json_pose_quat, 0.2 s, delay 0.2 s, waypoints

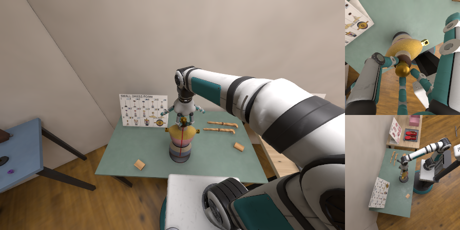R 401 151 421, 3 -2 -100, -100 -10 -3, 41, tips 0 -28 146, 113 -36 129, 17 23 147, -16 23 146, -112 -36 130. Base. Camera 19 191 897, 66 3 -75, 5 -100 0
{"arm": {"position": [0.401, 0.151, 0.421], "rotation": [0.001, -0.740, 0.672, -0.019], "gripper": 0.041, "thumb": [0.000, -0.028, 0.146], "index": [0.113, -0.036, 0.129], "middle": [0.017, 0.023, 0.147], "ring": [-0.016, 0.023, 0.146], "little": [-0.112, -0.036, 0.130]}, "base": [0.000, 0.000, 0.000]}

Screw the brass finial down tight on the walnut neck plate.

{"arm": {"position": [0.401, 0.150, 0.421], "rotation": [0.001, -0.739, 0.673, -0.019], "gripper": 0.037, "thumb": [0.000, -0.026, 0.146], "middle": [0.014, 0.019, 0.146], "ring": [-0.016, 0.022, 0.146], "little": [-0.113, -0.036, 0.129]}}
